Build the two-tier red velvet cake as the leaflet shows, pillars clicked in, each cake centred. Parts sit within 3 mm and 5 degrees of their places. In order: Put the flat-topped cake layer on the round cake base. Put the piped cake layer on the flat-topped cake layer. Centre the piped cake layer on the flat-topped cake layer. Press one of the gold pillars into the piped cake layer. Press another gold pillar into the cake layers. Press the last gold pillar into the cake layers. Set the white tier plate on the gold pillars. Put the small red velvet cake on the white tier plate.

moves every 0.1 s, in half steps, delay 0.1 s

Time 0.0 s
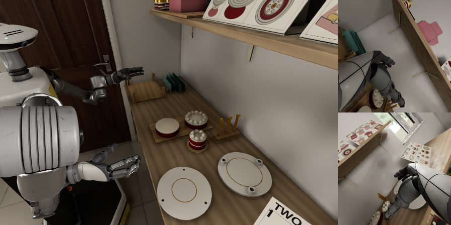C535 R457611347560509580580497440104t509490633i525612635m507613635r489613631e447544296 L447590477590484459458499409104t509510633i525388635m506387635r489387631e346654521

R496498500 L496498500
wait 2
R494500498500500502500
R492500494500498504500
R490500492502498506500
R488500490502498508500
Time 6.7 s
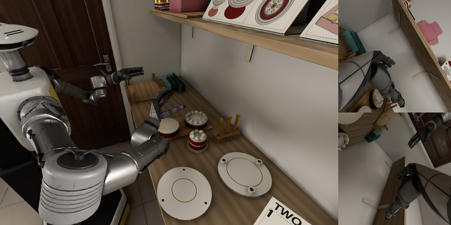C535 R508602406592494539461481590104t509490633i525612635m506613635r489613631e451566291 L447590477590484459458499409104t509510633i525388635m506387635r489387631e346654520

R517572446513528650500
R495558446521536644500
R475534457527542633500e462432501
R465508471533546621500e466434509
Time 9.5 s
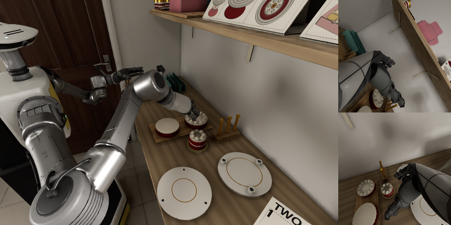C535 R509600393494577564596521483104t509490633i525612635m506613635r489613631e451585288 L447590477590484459458499409104t509510633i525388635m506387635r489387631e345654520

R492534500508482504500e496570498
R492530500508484504500e498568504
R492530498508486504500e492566500
R494528496508488502500e492560504
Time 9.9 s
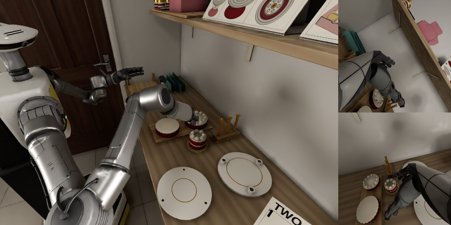C535 R507607393484573567597525497104t509490633i525612635m506613635r489613631e449600288 L447590477590484459458499409104t509510633i525388635m506387635r489387631e346654520

R494524496508490500500e490556504
R494522496508490500500e490550504
R494520496508492502500e490544504
R494518496506492502500e490540504
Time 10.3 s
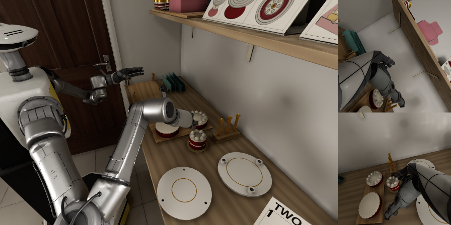C535 R506612392478568570597525505104t509490633i525612635m506613635r489613631e447610288 L447590477590484459458499409104t509510633i525388635m506387635r489387631e346654520

R494516496506494500500e490538506
R494514496506494498500e490534506
R494512498506494500500
R496510498504496500500
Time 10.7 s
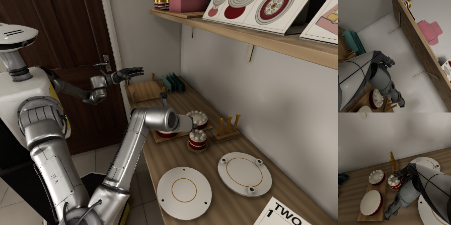C535 R506616391475565571596525511104t509490633i525612635m506613635r489613631e444618289 L447590477590484459458499409104t509510633i525388635m506387635r489387631e346654520

R496508498502498500500
R496506498502498500500e496516504
R496504498e498516506
hold
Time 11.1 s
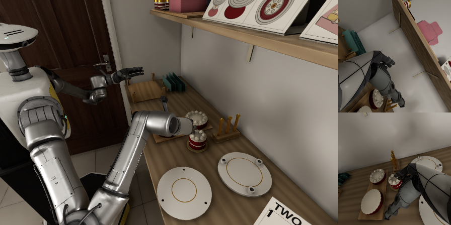C535 R506617391474564572596525513104t509490633i525612635m506613635r489613631e443621289 L447590477590484459458499409104t509510633i525388635m506387635r489387631e346654520

hold
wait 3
R494496502
R494494502
hold
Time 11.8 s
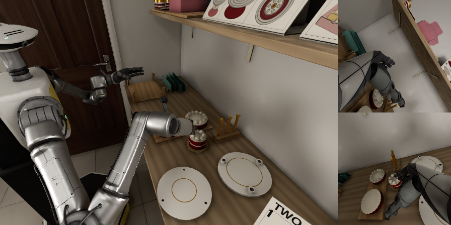C535 R505617391474564572596525513104t509490633i525612635m506613635r489613631e443621289 L447590477590484459458499409104t509510633i525388635m506387635r489387631e346654520

hold
hold
R496504512500496496500 L506508496504502508500e506502496
R495510526498492492500 L514520492510504516500e512502494
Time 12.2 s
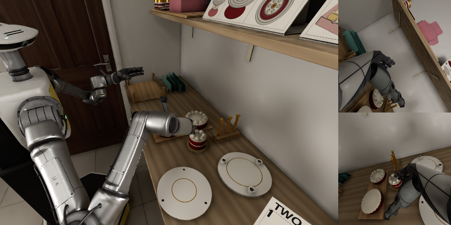C535 R505617392474564572596524514104t509490633i525612635m506613635r489613631e443621290 L448591476590487458457499410104t509510633i525388635m506387635r489387631e346654520

R495516536494488490500 L522530490514506522500
R495520540494488490500 L528536487517506528500
R495522548494486488500 L530540485521506532500
R493524554494484488500 L532544483521508534500
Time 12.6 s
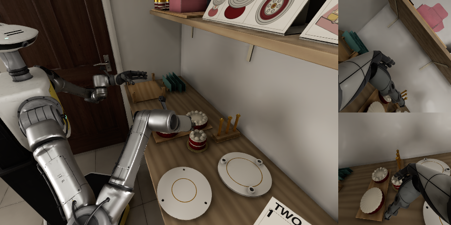C535 R505622401472570566596518522104t509490633i525612635m506613635r489613631e448621294 L454599473588509454453502411104t509510633i525388635m506387635r489387631e351650523

R493526556492484486500 L534546483521508534500e537448529
R493530558492484486500 L534546483521508534500e541446525
R493532560492482486500 L534548481521508534500e542450517
R491532562492482486500 L536550481521508534500e546454511
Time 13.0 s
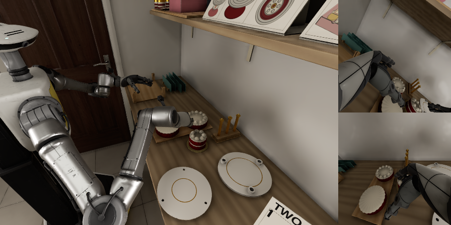C535 R504629413471576558594511533104t509490633i525612635m506613635r489613631e455623302 L462611469580536452448503415104t509510633i525388635m506387635r489387631e359640527

R491534560494484486500 L536552481523508534500e548456505
R493534558494486486500 L536556481523508534500e550458499
R493536554494486486500 L538560479521508534500e552462493
R493538548494486488500 L538562479521508534500e554464487
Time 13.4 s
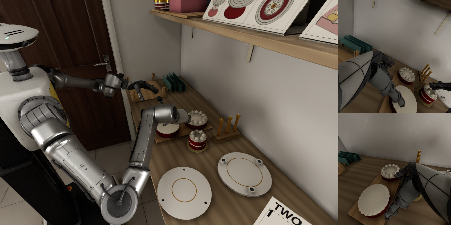C535 R503637425472582550590504544104t509490633i525612635m506613635r489613631e460628312 L469625465566561456442503418104t509510633i525388635m506387635r489387631e369632527

R495536536496488490500 L538564479521508532500e554468481
R495532526496492492500 L536566481521506532500e551472477
R494528516498496494500 L528564483517506528500e544480477
R496524510500496496500 L522558488514506522500e534488479
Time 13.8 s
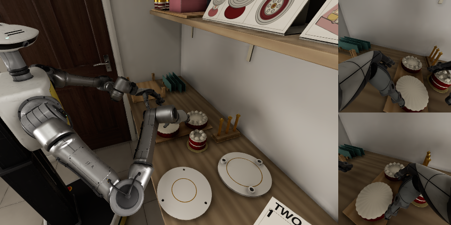C535 R503645431474585545587500549104t509490633i525612635m506613635r489613631e461632317 L477640461548580463438501422104t509510633i525388635m506387635r489387631e379626522

R496520504 L512550494510504516500e522496484
R496514500 L504536496506502512500
R496508500498500498500 L498518500
L496506500
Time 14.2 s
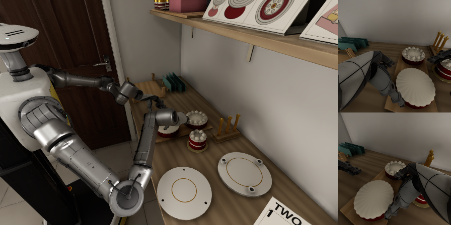C535 R503649431474586545586500551104t509490633i525612635m506613635r489613631e460634317 L478649460539586467436500423104t509510633i525388635m506387635r489387631e382626520

R498498500500500500500
L498498500
hold
hold
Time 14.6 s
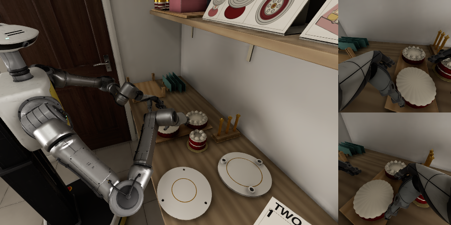C535 R503649431474586545586500551104t509490633i525612635m506613635r489613631e460634317 L478649460540586467436500423104t509510633i525388635m506387635r489387631e382626520

hold
hold
L496496500
L494496502
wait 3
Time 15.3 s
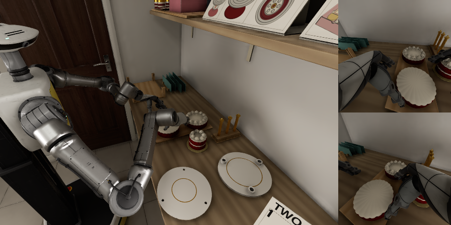C535 R503649431474586545586500551104t509490633i525612635m506613635r489613631e460634317 L478649460540586467436500423104t509510633i525388635m506387635r489387631e382626520

R494520498 L496520496502500500500
R490544496 L494544494
R492560496 L494562494e486530490
R494562498 L494564496e484528492
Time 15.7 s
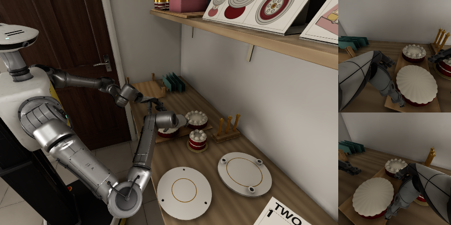C535 R502655430474586545586500551104t509490633i525612635m506613635r489613631e457638316 L478655460539586468436500423104t509510633i525388635m506387635r489387631e380630519

R496556500 L496556500
R496542500 L496542500
R498520500 L498520500
L498506500
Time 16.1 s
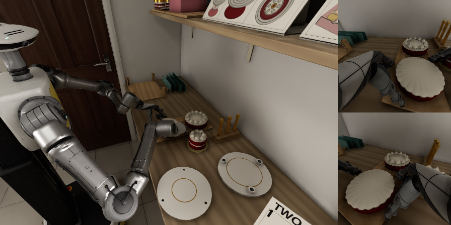C535 R502666430474586545586500551104t509490633i525612635m506613635r489613631e453642317 L477666459539586467436500423104t509510633i525388635m506387635r489387631e378635517

R498498500
hold
R496498502t500502500i500498500m500498500r500498500 L498498500t500498500i500502500m500502500r500502500
R490496510498502500500t501505501i500495501m500495500r500495500 L506498494t501495501i500505501m500505500r500505500
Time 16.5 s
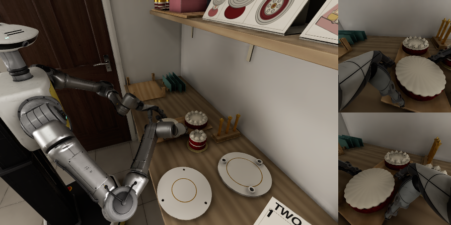C535 R502666430474586545586500551104t509490633i525612635m506612635r489613631e453642317 L477666459539586467436500423104t509509633i525388635m506388635r489387631e378635517

R486496520t501508500i500492500m500492500r500492500 L514496486t501492500i500508500m500508500r500508500
R485496524t501509500i500491500m500490500r500490500 L518496484t502491500i500509500m500510500r500510500
R486498520t500501500i500499500m500501500r500495500 L516498486t500499500i500501500m500501500r500506500
R488498514t499503501i501500501m500502500 L508498490500502500500t499497501i501501501m500499500
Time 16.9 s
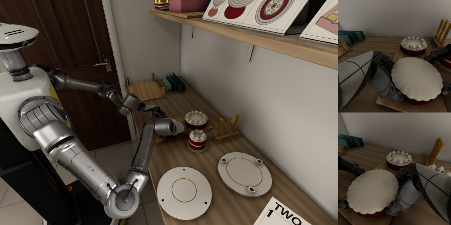C535 R500666434475586544587500549092t510497633i523606635m506603635r489603631e454644320 L481666457539586468436500423090t510502633i523395635m506397635r489398631e381635514

Rt500508502i502496502m500502500 Lt499495501
Rt500511502i502492502m500498500 Lt500494501i502505501
Rt499509502i502491502 Lt499496501i502506502
Rt499508501 Lt499497501i502507502
R494496504t499508501 L500496496t499496501
R494484504t499508501 L502482496t499496500i502506501
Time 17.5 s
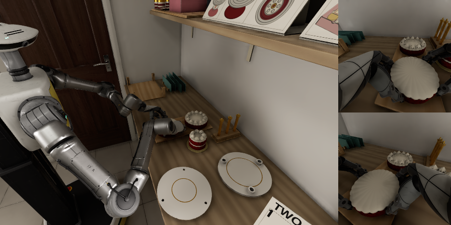C535 R499666435475586544587500549093t510498635i523609635m506605635r489603631e454644321 L481666456539586468436500423093t510502634i523392635m506395635r489398631e381635514

R494468502t498507501 L502466496t499496500e512480506
R498450502500500500500t498507501 L506448496500504498500t499496500e518468508
R504438502500502500500t498507501 L512438496t499496501i502504501e522464506
R520430500502504500500t498509500i502491502m500499500r500499500 L528430495500506500500t498496501e532456499
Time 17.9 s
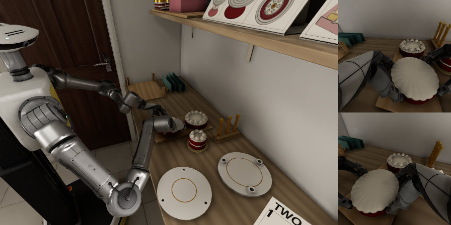C535 R500659435475586544587501549092t510498635i523608635m506605635r489603631e457640321 L482659456539586467435500424092t510502634i523393635m506395635r489398631e384629515

R534428499502506500500t498508500 L546428495500508500500t498496500e538450493
R548430497500508500500t498508500 L560430497500510498500t498497500e542446487
R554438497500508500500t498508500i502490501m500499500r500499500 L566436497498510498500t498497500
R554444497502508498500t498509500i502489501m500498500r500498500 L564444495498510498500t498497500
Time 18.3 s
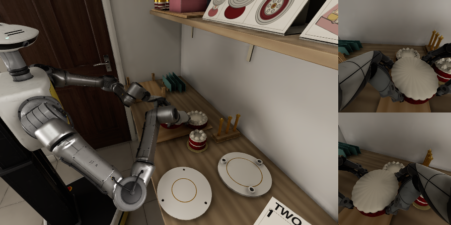C535 R509646433477586545590501544090t510499634i523608635m506604635r489602631e464632323 L492646456537586465431500427091t510501634i523393636m506395635r489398631e392619513

R548450497502506498500t498509500 L558448495500508498500t498497500
R538458497500506500500t498510501i502491502 L548456495500508498500t498497500
R528466499500504500500t497510501 L536462497t499496501
R514476502t497509501 L518476498t499496501
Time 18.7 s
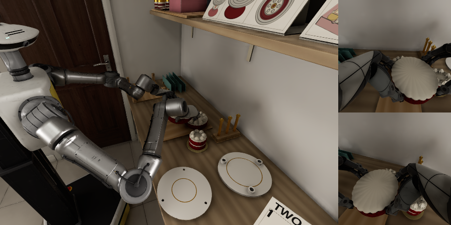C535 R520637432479586546592501539089t510499634i524607635m506602635r489601631e468627325 L504637456534586463428499431090t510501634i523394636m506395635r489398631e398611509

Rt497508501 L504488496t499496501
Rt497508500i501490501 L498494496500502498500t499497500
Rt497509500 Lt499497500
Rt497510500i501490501m500499500r500499500 Lt499497500
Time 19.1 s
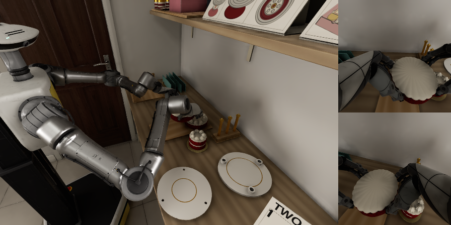C535 R521635432480586546592501539088t510500634i524606635m506602635r489601631e468626325 L506635456534586463427500431090t510500635i523394636m506395635r489398631e398611509

Rt497510500 Lt499496500m500501500
Rt497510501 Lt499496500r500501500
Rt497509501 Lt499496500 B504493494
Rt497509501 Lt500496500i501505500m500501500r500502500 B510480483
Rt497511500i501489501m500498500r500498500 Lt500496500 B516466471
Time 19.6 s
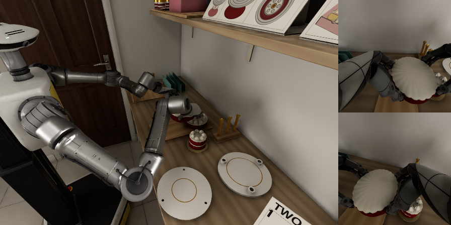C535 R524634427481587546593500537087t510500634i524605635m506602635r489600631e470626321 L509635451534586462426500433088t510499635i523394636m506395635r489399631e404611505

Rt497511500 Lt500496500m500502500 B520456461
Rt497511500 Lt500495500i501506501m500502500r500502500 B524449455
Rt497511500 Lt500494500m500502500 B525446454
Rt497510500 B524448456
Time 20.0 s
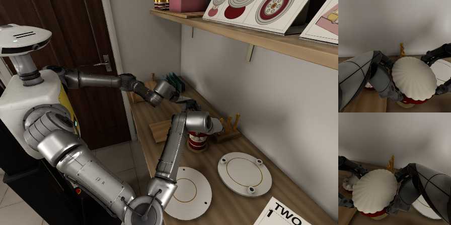C535 R547636391486586549597501525085t510501634i524605635m506600635r489598631e479626293 L536636417529586458418499443087t510499634i523395635m506397635r489401631e437611485

Rt497510500 B521455460
Rt497510500 B516465468
Rt497512500i501488501m500498500r500498500 Lt500494501i501507501m500502500r500502500 B510478480
Rt497512500
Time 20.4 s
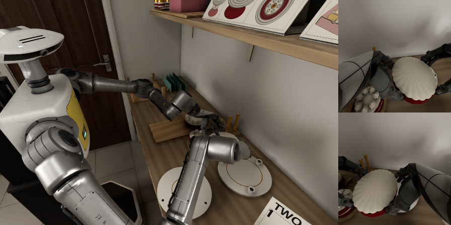C535 R560636363491586550599501516084t511501634i525604635m506599635r489598631e483626272 L551636389524587456413500451085t511498634i523395635m506398635r489402631e459611467

Rt497512500m500498500
Rt497512500
Rt497511500
Rt497512500i500488501m500498500r500498500
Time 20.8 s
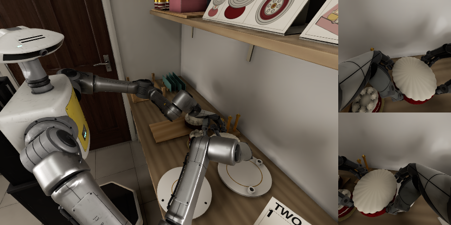C535 R560635364492586550599500516082t511502634i525603635m506598635r489596631e483626272 L550635390525586456413500451084t511498634i523396635m506400635r489403631e459611467

Rt497511500i500489501m500499500
Rt497510500i500490501
Rt497508500i500491501
Rt497507500i500492501m500501500
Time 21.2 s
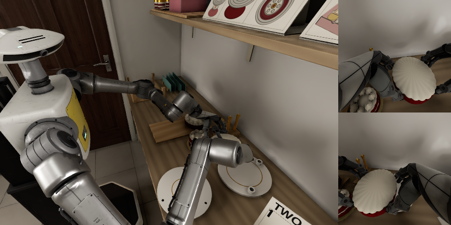C535 R560635363491586550599501516081t511502634i525603635m506597635r489594631e483626272 L551635389525586456413500451084t511498634i523396635m506400635r489403631e459611467

Rt497506500
Rt497505500i501493501 L499496496
R506502500500502500500t497506500m500501500 L509502495499502498500
R518512497500504500500t497507500i501492501 L523512494499504498500
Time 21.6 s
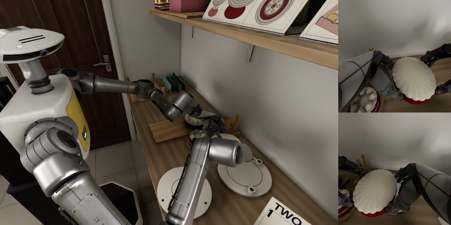C535 R561636363492586550599501515082t511502634i525603635m506597635r489594631e484626272 L552636389524586456413500451084t511498634i523396635m506400635r489403631e459611466

R531524494500504500500t497508500i500492501 L539524492499506498500
R545532490502506499500t497508500 L553532488499508498500
R555540487502508499500t497508500 L564538485499508498500
R562546485499510498500t497507500 L574544482499510498500
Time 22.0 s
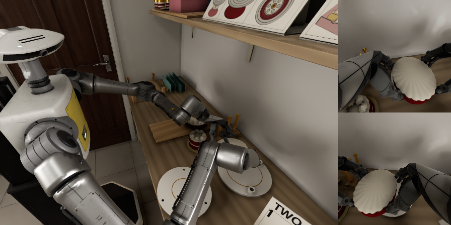C535 R570643360493586551599501511082t511502634i525603635m506598635r489594631e485629275 L563643387522586454410499456084t511498635i523396635m506400635r489403631e462612458

R564550485499510498500t497507500 L576548482499510498500
R564550485499510498500t497506500i501493501 L573550480499508498500e519480400
R549546489499508498500t497506500 L556544485499506496500e517476408
R531538494501506498500t497506500 L537534490501504496500e508480421
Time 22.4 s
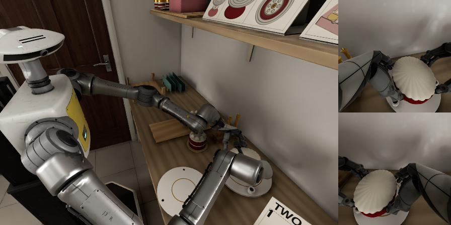C535 R584654356496586550600501505082t511502634i524603635m506598635r489594631e487631281 L578655383518586453407498462083t511497635i523396635m506400635r489403631e465608441

R512528499501504498500t497506500 L517524495501502496500e505490441
R502520501t497506501 L506516498e501496458
R499512502499502498500t497506501 L498508499e500500475
Rt497506500 L496502499
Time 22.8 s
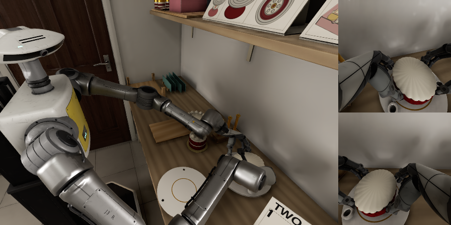C535 R586660355498586551600500503082t511502634i525602635m506598635r489594631e487634283 L581660383518586453407500463083t511497635i524397635m506400635r489403631e466607434

Rt497508500i501493501 L496496499499500498500
Rt497508500
Rt497508500
Rt497507500i500492501
Rt497507500
R493504506501500502500t497507500 L491502498
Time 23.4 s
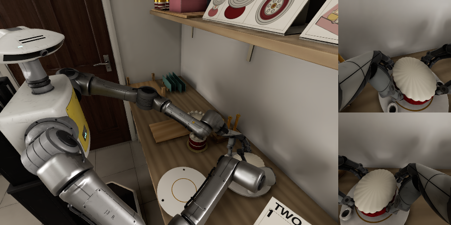C535 R586660355499586551600500502081t511502634i525602635m506598635r489594631e486634283 L581660383519586453407500463083t511497635i524397635m506400635r489403631e466607434

R491512506t497507500 L489512499498502501500
R493520506t497507500 L492518500499502502500e498500476
R495522503t497508500 L493520498e499498471
R497518503t497508500 L493516498e499500473
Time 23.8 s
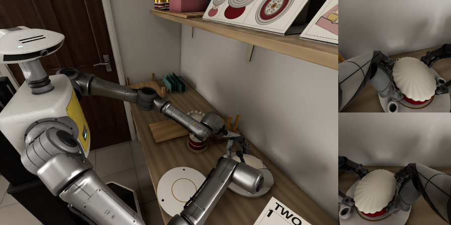C535 R586664356498586550600501502081t511502634i525602635m506598635r489594631e486636284 L581664383517586452407499464083t511497635i524397635m506400635r489403631e465607432

R497512503t497507500 L491512496e498504478
R495504503t497507500 L491504498e497502482
Rt497507500
R497500505t497507500 L493500498
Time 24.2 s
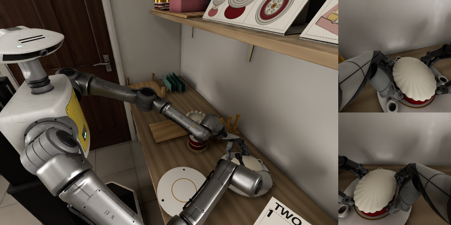C535 R586666356498586551600501502081t511503634i525602635m506598635r489594631e485636284 L581666383517586452407499464083t511497635i524397635m506400635r489403631e465607431

Rt497507500
Rt497507500i501493500 Lt500495500i501506501
R497500503t499503500i500497500 Lt500497500i501504501m500499500r500498500
Rt500500501i500501500 L492498500t499505500i501498501m500494500r500491501
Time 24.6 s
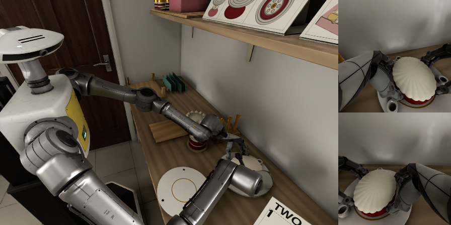C535 R586666356498586551600501502082t511502634i525602635m506598635r489594631e485636284 L581666383517586452407499464083t511497634i524397635m506400635r489403631e465607431

R496500501t500499500m500501500r500501500 Lt498511499i501492500m500489500r500489500e501496498
R496500501i500501501 Lt498512499i501495500m500489500r500489500
R496498499t500499500m500502500r500502500 L492496502t499510498i501494499r500492499
R498498499t500498500i500501500m500503500r500503500 L491494506t499504499i501497499
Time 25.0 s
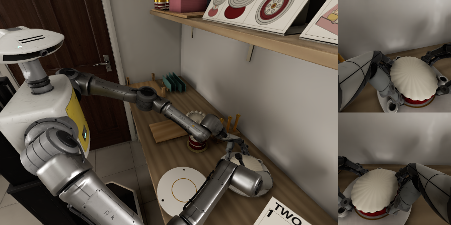C535 R586666355498586551600501502086t510500634i524606635m506599635r489595631e485636284 L581666383517586452407499464104t509510633i524390635m506388635r489389632e466606432

R498496494t499494500i500504500m500507500r500507500 L490494509t500501500
R497492488t499492500i500508499m500510500r500512500 L487492514r500499500
R498490484t499492499i500506499m500511500r500511500 L486490518i499500500
R498490484r500510500 L486490518t500499500i500501500
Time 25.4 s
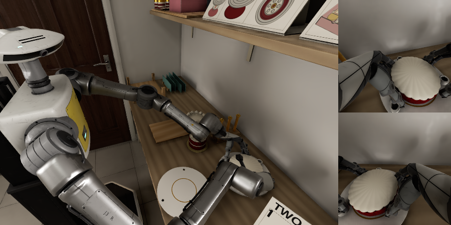C535 R586665353498586551600501502103t509492633i525613635m506609636r489607631e485636282 L580665385518586452407499464104t509511633i525386634m506387635r489387631e466606437

R496480486r500506500 L489480513
R497466490t500499500r500504500 L490462509
R495442497500498500500 L490436515500498500500
R491418506 L485412521
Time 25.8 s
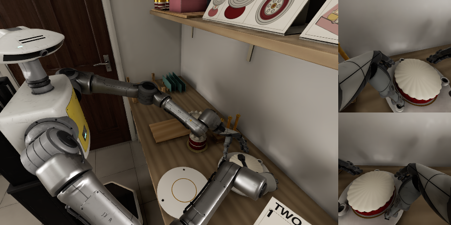C535 R586659351498586551600501503104t509490633i525613634m506613635r489613632e485633280 L578658388518586453407499463104t509510633i525388635m506387635r489387631e466602445

R483410527498496501500 L479404537500498500500e503444559
R472416551498496501500 L473410553500496500500e494440572
R465426570498494501500 L467418569501494502500
R461436577498494501500 L464424574501494502500
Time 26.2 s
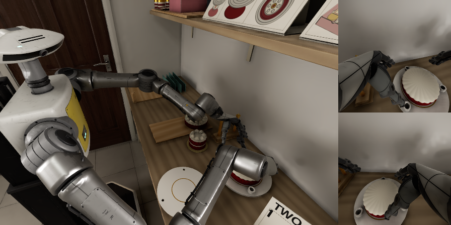C535 R581642360496587550600501505104t509490633i525613634m506613635r489613631e490627282 L574640398520586454409500459104t509510633i525387634m506387635r489387631e465590462

R459440579500494500500 L463426576501496502500
R458440582499494498500 L463428576501496502500
R456442584498492499500e516492529 L459432579502496501500e469452568
R456446584498492501500 L458440584502494501500e464456568
